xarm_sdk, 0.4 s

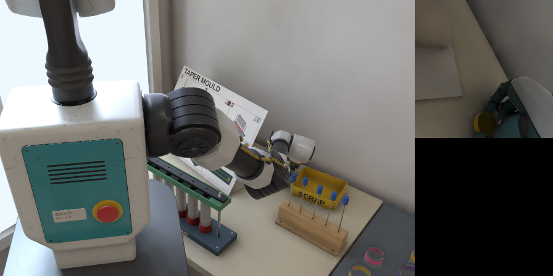R 470 -571 778, 0 0 -100, 98 -17 0, 14, tips 18 26 107, 17 66 108, 7 45 63, -10 41 57, -22 41 51. Base. Camera -625 -101 1729, 81 -15 -56, -17 -98 1
arm.set_servo_cartesian([469.9, -571.0, 778.5, 179.8, 0.0, 80.0])
arm.set_gripper_position(121)
arm.move_thumb(17.5, 26.4, 106.8)
arm.move_index(17.4, 65.6, 107.8)
arm.move_middle(6.7, 44.6, 62.7)
arm.move_ring(-10.1, 41.3, 56.9)
arm.move_little(-21.6, 41.4, 50.9)
base.move(0.0, 0.0, 0.0)

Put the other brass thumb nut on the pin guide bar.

arm.set_servo_cartesian([473.4, -560.1, 845.7, 179.7, -1.7, 78.0])
arm.set_gripper_position(1)
arm.move_thumb(17.5, 31.0, 104.9)
arm.move_index(18.5, 59.0, 105.4)
arm.move_middle(6.7, 44.7, 62.6)
arm.move_ring(-10.4, 41.5, 56.9)
arm.move_little(-21.2, 41.5, 50.6)
base.move(0.0, 0.3, 0.0)
